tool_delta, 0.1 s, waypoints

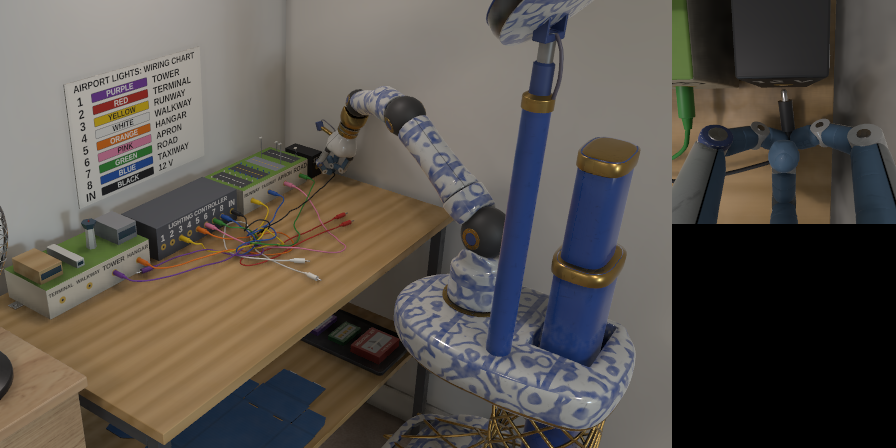R 18 940 2105, -29 94 19, 89 19 43, 10, tips 0 -4 131, 10 9 131, 18 -10 95. Base. Camera 960, 2 46 89, 100 -4 0

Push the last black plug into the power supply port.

R502499501499500500490t500504497i498495498m499500500 B500500500
